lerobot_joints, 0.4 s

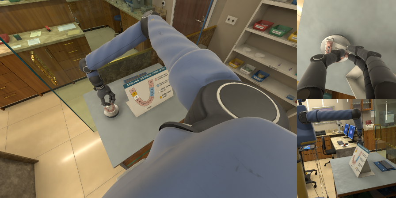R joints 90 35 -115 97 -71 0 -137, 728 -227 970, -10 -6 -99, 33 -94 3, 6, tips 0 -16 176, 15 12 177, -15 15 178. Torso joints 924. Base. Head -45 52. Camera 112 -60 1733, 43 -43 -79, -71 -71 0
{"j1.pos": 89.8, "j2.pos": 34.7, "j3.pos": -115.1, "j4.pos": 97.1, "j5.pos": -70.9, "j6.pos": -0.4, "j7.pos": -137.3, "grip.pos": 4, "thumb_x.pos": 0.0, "thumb_y.pos": -15.7, "thumb_z.pos": 176.5, "index_x.pos": 15.2, "index_y.pos": 11.8, "index_z.pos": 176.9, "middle_x.pos": -15.2, "middle_y.pos": 14.7, "middle_z.pos": 178.3, "t1.pos": 924.3, "forward.pos": 0.0, "left.pos": 0.0, "turn_left.pos": 0.0, "pan.pos": -45.1, "tilt.pos": 51.9}

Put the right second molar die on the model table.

{"j1.pos": 89.6, "j2.pos": 34.0, "j3.pos": -115.5, "j4.pos": 96.9, "j5.pos": -71.3, "j6.pos": -0.7, "j7.pos": -138.1, "grip.pos": 0, "thumb_x.pos": 0.0, "thumb_y.pos": -12.4, "thumb_z.pos": 175.3, "index_x.pos": 15.2, "index_y.pos": 11.5, "index_z.pos": 177.1, "middle_x.pos": -15.2, "middle_y.pos": 9.5, "middle_z.pos": 176.5, "t1.pos": 924.3, "forward.pos": 0.0, "left.pos": 0.0, "turn_left.pos": 0.0, "pan.pos": -45.0, "tilt.pos": 51.9}
